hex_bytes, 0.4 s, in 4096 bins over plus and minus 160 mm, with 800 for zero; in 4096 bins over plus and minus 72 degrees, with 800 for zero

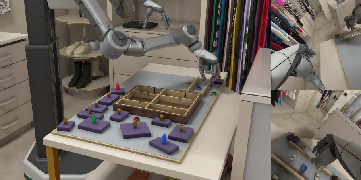R 333 493 1459, 0 100 0, 95 0 -31, 14, tips 16 36 134, 25 66 135, 7 66 135, -11 43 71. L 109 321 1821, 0 100 0, -100 0 0, 104, tips 9 10 133, 25 -112 135, 6 -113 135, -11 -113 131. Base. Camera 563, 0 35 94, 100 0 0

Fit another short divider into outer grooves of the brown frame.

7FD7FC85E800800800DEE800800800800800800800800800800800800800800800800800800000800800800800800800800800800800800800800800800
